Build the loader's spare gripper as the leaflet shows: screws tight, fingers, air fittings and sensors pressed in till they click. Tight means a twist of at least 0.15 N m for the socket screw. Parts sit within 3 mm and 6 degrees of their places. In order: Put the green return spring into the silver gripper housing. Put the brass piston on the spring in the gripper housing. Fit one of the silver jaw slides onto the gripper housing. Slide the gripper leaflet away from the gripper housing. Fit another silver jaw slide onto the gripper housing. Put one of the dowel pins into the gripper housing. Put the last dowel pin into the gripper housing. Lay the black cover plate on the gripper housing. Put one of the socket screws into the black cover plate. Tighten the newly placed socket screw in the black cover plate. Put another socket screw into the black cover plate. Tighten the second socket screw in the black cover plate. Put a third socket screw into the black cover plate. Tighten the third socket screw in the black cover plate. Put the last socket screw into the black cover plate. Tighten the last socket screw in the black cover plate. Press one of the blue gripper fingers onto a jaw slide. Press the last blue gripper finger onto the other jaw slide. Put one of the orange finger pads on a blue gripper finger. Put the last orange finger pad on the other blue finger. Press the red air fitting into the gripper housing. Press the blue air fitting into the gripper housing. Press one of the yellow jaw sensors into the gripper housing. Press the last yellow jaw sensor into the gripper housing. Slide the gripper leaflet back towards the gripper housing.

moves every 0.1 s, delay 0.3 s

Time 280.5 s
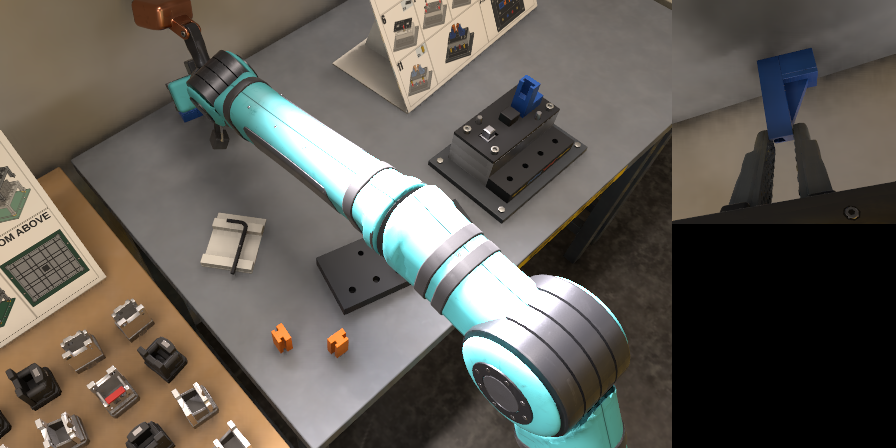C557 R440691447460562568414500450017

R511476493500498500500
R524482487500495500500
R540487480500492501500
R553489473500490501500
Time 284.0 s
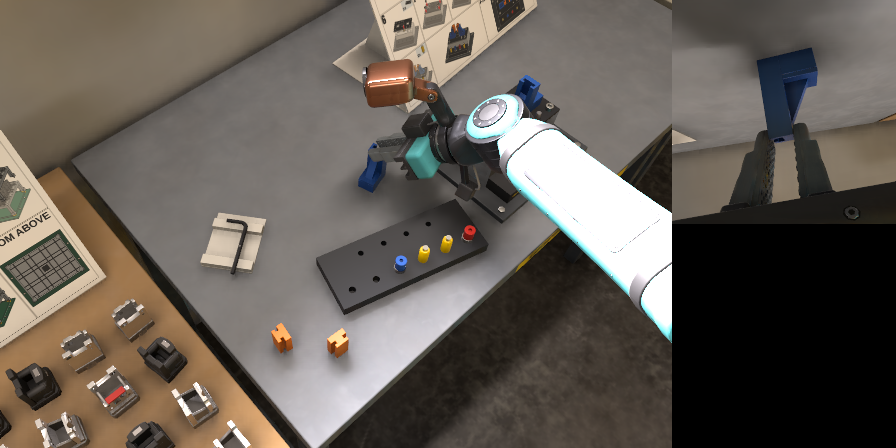C557 R518691410432561540449500414017

hold
hold
R500498498501500500512
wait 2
R501499499500500500500
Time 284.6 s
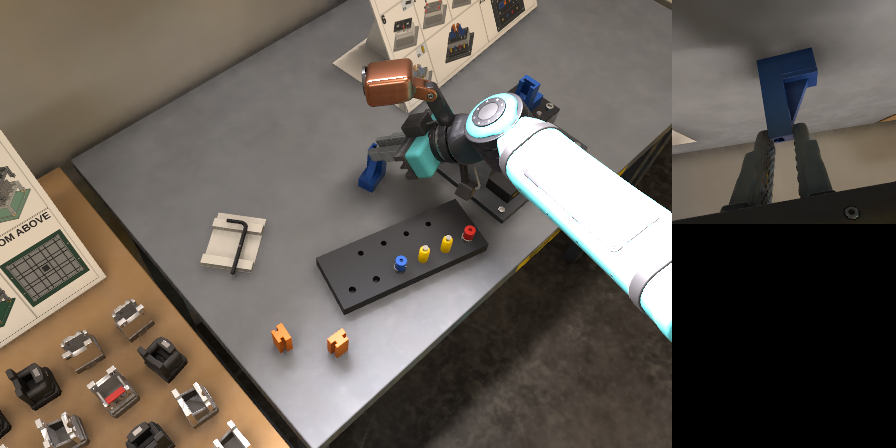C557 R518691410432562540449499414017

R501494499
R501484499
R500472499499502499500
R500464499498506497500
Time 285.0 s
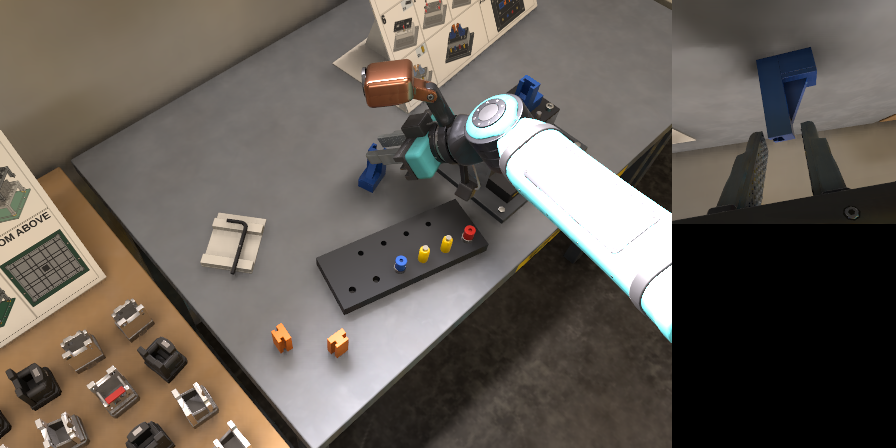C557 R518691410432562540449500414029

R500464500496512494500
R501469500493519491500
R502476500491524489500
R502484499489528488500
